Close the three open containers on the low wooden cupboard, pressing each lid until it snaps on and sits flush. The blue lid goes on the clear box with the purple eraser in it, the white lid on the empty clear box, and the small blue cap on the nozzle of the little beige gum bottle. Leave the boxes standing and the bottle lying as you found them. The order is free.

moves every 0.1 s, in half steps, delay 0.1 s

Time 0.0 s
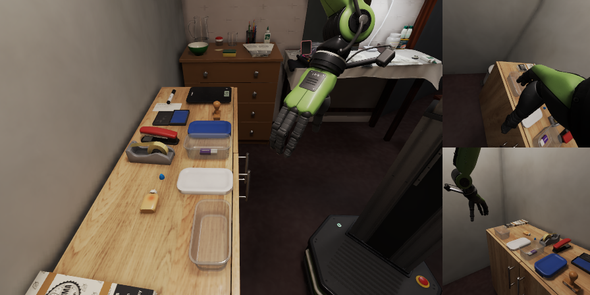C539 R541573347500600500426500433096t515488623i521606624m504606625r487607622e544462397

hold
Rt500499499i500502499
Rt500492497i500509496m500505498r500503499
Rt498485492i500517491m500513492r500510495
Rt499480487i500521485m500518487r500513492
Rt501483487i500514489m500518487r500519485
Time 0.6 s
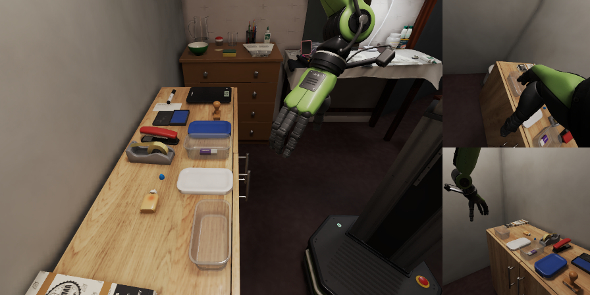C539 R541573347500600500426500433096t515480620i521612622m504612623r487611620e544462397

Rt500490491i500510490m500511491
Rt501496495m500506495r500510492
Rr500504497
Rt500501500i500499501m500499501r500500501
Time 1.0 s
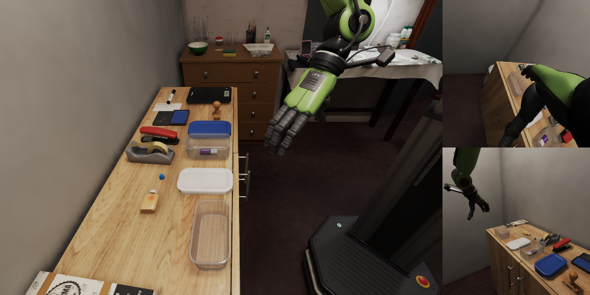C539 R541573347500600500426500433096t515464607i521629608m504630609r487630605e544462397

R492502512496506502500t500508507i500488509m500490508r500490508
R480506530493518505500t500512510i500486511m500488510r500487510
R464512554490530508500t500511508i500487509m500488509r500487509
R452516573487540510500t500508505m500495504r500495504
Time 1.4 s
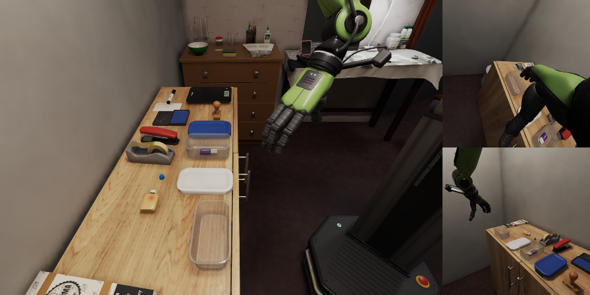C539 R538574350497600497420496440096t515472614i521618617m504620617r487620614e544468409

R444518585486550512500t500505503m500496503r500497502
R443520592486554514500m500499500
R441520595488556513500i500494502m500496501
R443520594489556515500t500495496i500501500m500499500
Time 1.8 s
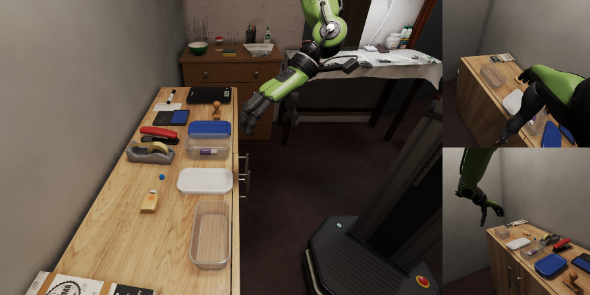C539 R527578366488599490406485468096t515479618i521614620m504615620r487616616e552482431

R443520592491556515500t500499500i500502500
R444522590493558514500t500509503i500498501m500498501
R442524586495558513500t500522507i500488503m500494501
R443524582496558510500t500501500i500499500m500501500
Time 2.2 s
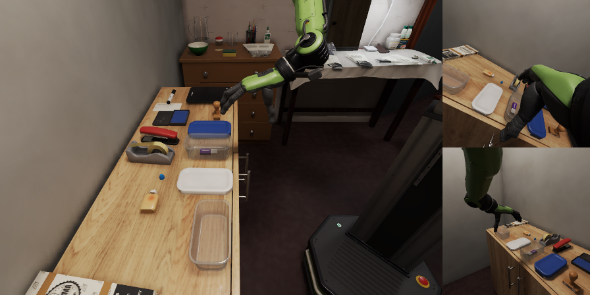C539 R513583389472596492405474516096t515483620i521611621m504613621r487615617e572512451

R442522580499560509500t500493498i500506498
R441522578500560506500
R443524577499560503500m500501500
R445524576498560501500
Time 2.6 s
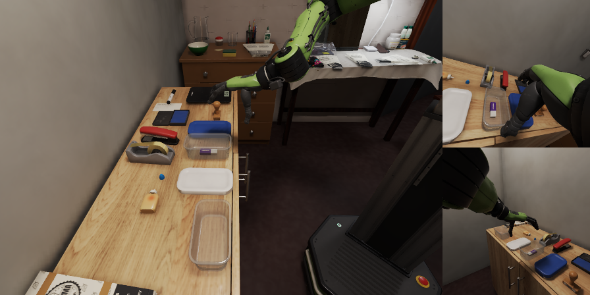C539 R501589406467594504422470555096t515481619i521614620m504614621r487615617e580533446

R446526574497560499500
R448526573496558495500
R454530568495556493500
R461532563494552491500
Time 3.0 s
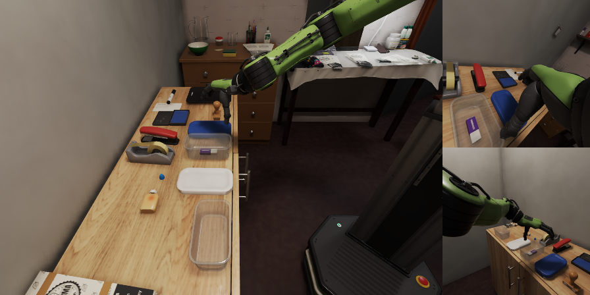C539 R491596419473595514448474581096t515480619i521614620m504614621r487615617e577543436

R469532556492548490500
R476530547490542491500
R484526535491532493500
R490522528491526495500
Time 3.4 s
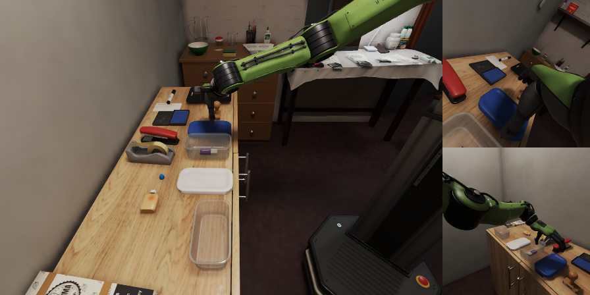C539 R484605431488598514480484597096t515480619i521614620m504614621r487615617e565545418

R497526519492516497500
R502536510494508500500
R504530505496502502500
R501512502498500501500
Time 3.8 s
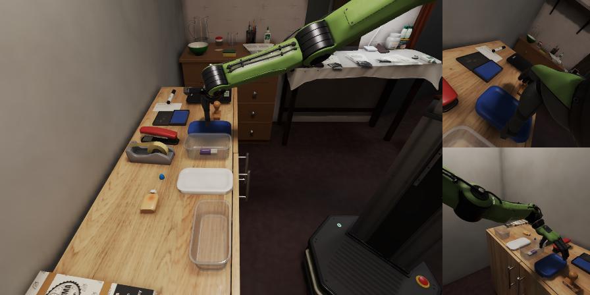C539 R484611434491599509490490599096t515480619i521614620m504614621r487615617e562544413

hold
hold
hold
hold
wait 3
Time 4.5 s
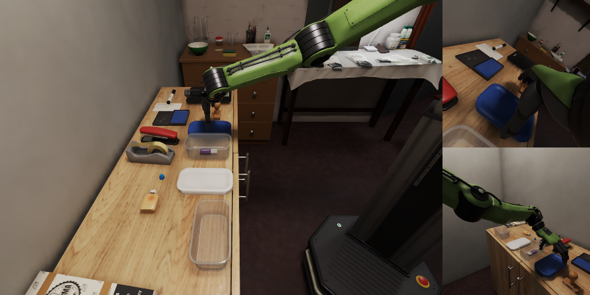C539 R484612435491599508490491599096t515480619i521614620m504614621r487615617e562545412

R501522502496500500500
R503546503492500501500
R503556503490500502500
R502552504488500503500
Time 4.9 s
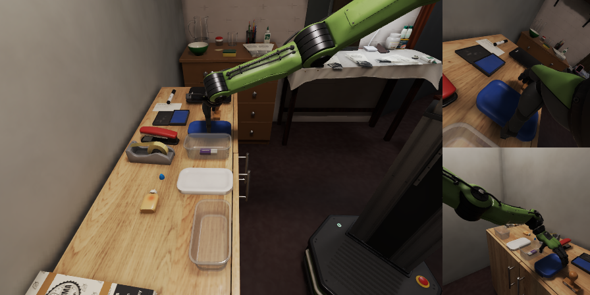C539 R484619435490599505490494599096t515480619i521614620m504614621r487615617e561545410

R502542504491498504500
R503530501493498503500
R503516501
R500504500
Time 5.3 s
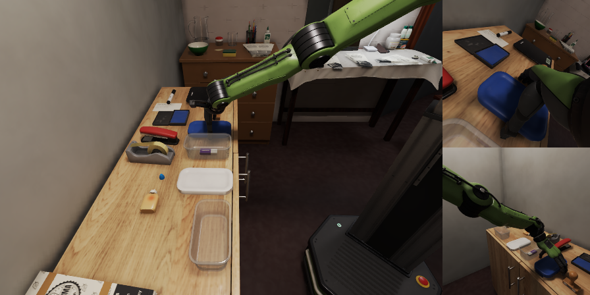C539 R484627435488599498489501599096t515480619i521614620m504614621r487615617e558543404

hold
hold
Rt500506503i500493504m500495503r500495503
hold
Rt500506503i500492504m500495503r500495503
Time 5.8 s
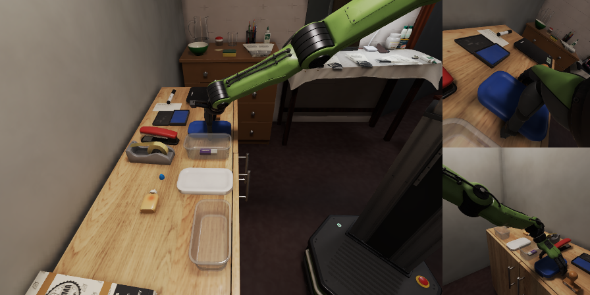C539 R485627435488599498489501599096t515483620i521611622m504612623r487613618e558543405

Rt500504502i500493503m500495502r500495503
Ri500497501m500495501r500495502
Rt500501500i500499500m500495501r500495501
Rt500501500m500495500r500495500
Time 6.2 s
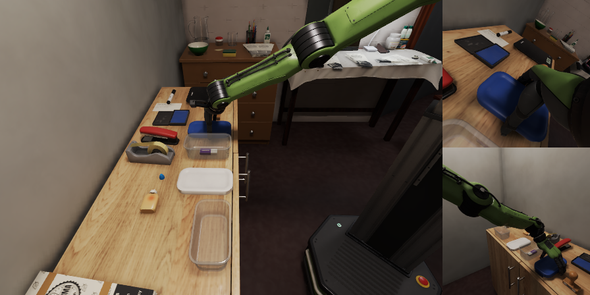C539 R485627435488599498489501599096t515484622i521605624m504605625r488606622e558543405

Ri500501500m500494500r500495500
Rm500495500r500495500
Rm500494501r500495500
Rm500494501r500495500
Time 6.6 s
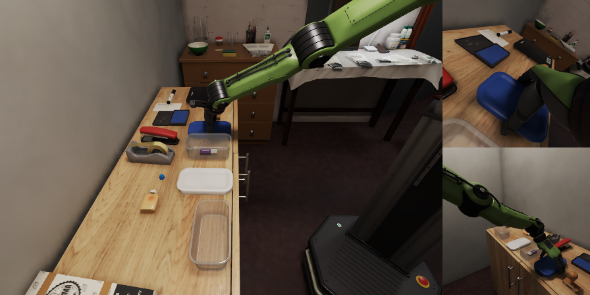C539 R485627435488599498489501599096t515485622i521606624m504598625r488599621e558543405

Rm500495500r500495500
Rt500505502i500498501m500500499r500499500
Rt500510503i500495502m500499500
Rt500515504i500493502m500498500
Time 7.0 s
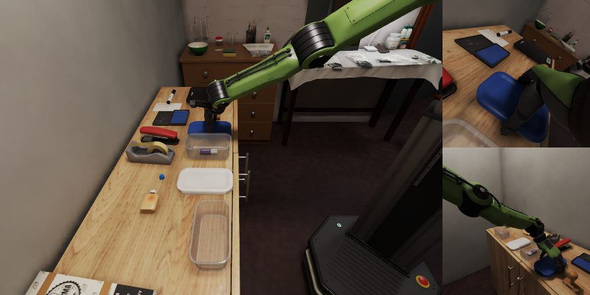C539 R485627435488599498489501599096t515485622i521605624m504597625r488595621e558543405

Ri500493502m500496500
R498496501i500493502m500495500
R497486499504500498500
R498466494507502497500
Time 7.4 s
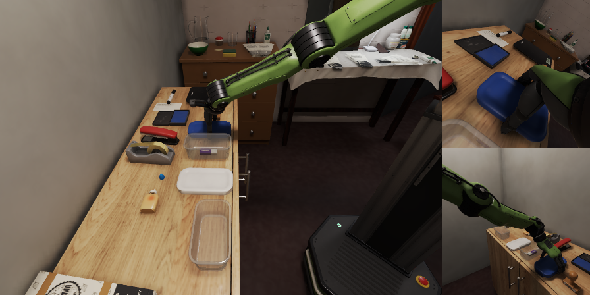C539 R484626435489599498489500599096t515487622i521603625m504597625r488596621e558543405

R499446492511504495500
R498430473509506496500
R496420443505510496500
R496430415497508499500
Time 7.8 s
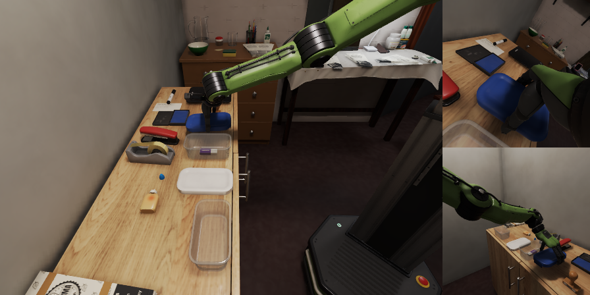C539 R484612429492599506494494600096t515487622i521603625m504597625r488596621e561545409

R498458399492500501500
R501484400490494502500
R503498412488492503500
R503510432489494505500
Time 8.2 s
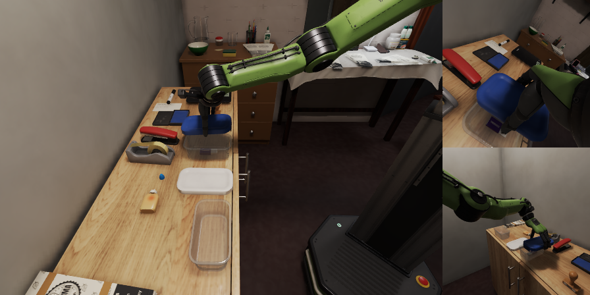C539 R484606409490600499492500600096t515487622i521603625m504597625r488596621e562547405

R501522454491494504500
R501522476494496502500
hold
R499502498
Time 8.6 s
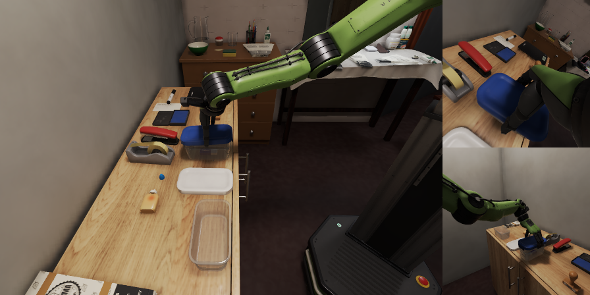C539 R484609403488599495489504599096t515487622i521603625m504597625r488596621e563549403

hold
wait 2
R508502503500502511500
R514506507499506520500i499496501
R515510509499504518500
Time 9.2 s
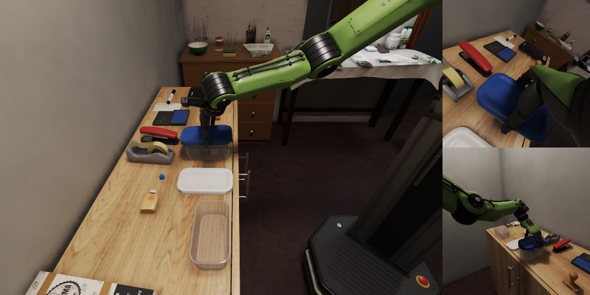C539 R485610403483598495490504599096t515487622i521603625m504597625r488596621e566551406

R506510504498502512500
R500512500
R499512498498500501500
R499510498
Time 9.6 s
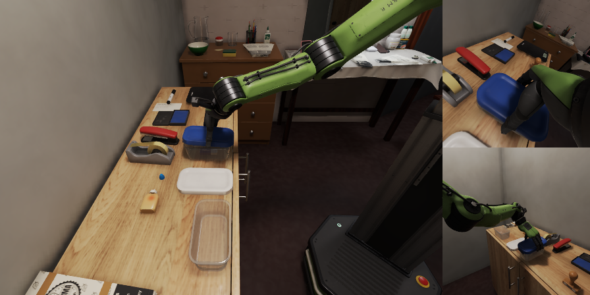C539 R486612404476597494491504600096t515487622i521603625m504597625r488596621e568553408

hold
R497502499498500501500
R494502496
R493502492497500499500
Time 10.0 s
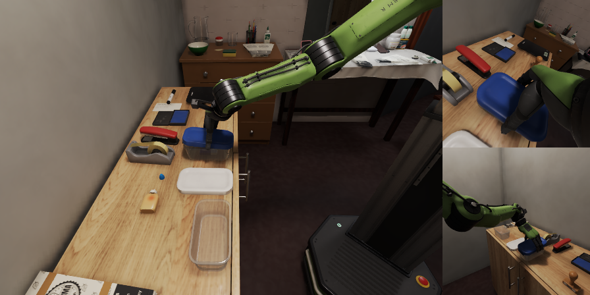C539 R485613404476597493491505599096t515487622i521603625m504597625r488596621e568553407

R493500492
R496500495
R499504498
R500506500499500498500
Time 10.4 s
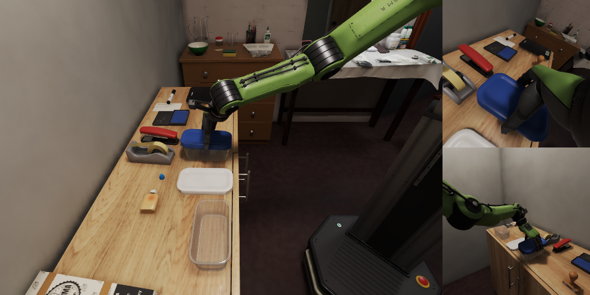C539 R484614403476597492491506599096t515487622i521603625m504597625r488596621e567552406

R500506500500500496500
R499508498501500491500
R499508498501500491500t499512503m501495501
hold
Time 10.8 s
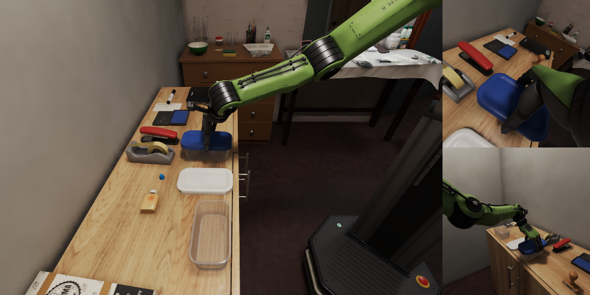C539 R484615403480598492491507599096t515487622i521603625m504597625r488596621e566552404

R499504498499500498500
hold
hold
Rt500508502i499497501m500496500
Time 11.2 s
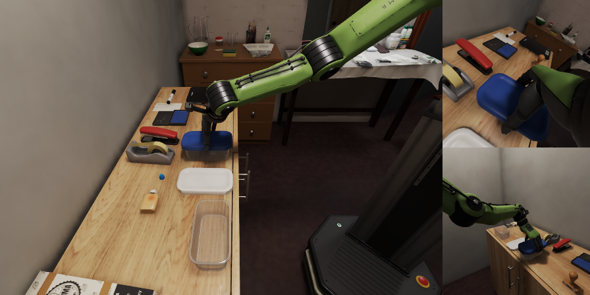C539 R484615403482598492491507599096t514487622i521603625m504597626r488596621e565551403

Rt500503501i500499500m500499500
Rt500499500i500501500m500501500r500501500
Rt500498499i500502499m500502500r500502500
Rt500498499i500504498m500504500r500504500
Rt500497499i500506497m500505500r500505500
